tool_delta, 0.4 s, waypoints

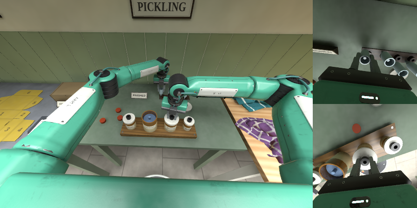R 82 458 319, 0 100 1, 97 0 -26, 27. L 36 525 615, 0 100 -1, 100 0 -9, 29. Base. Camera 589, 0 75 67, 100 0 0

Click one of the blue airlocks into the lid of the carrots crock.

R500500494500499500511 L500500496500500499494 B500500500
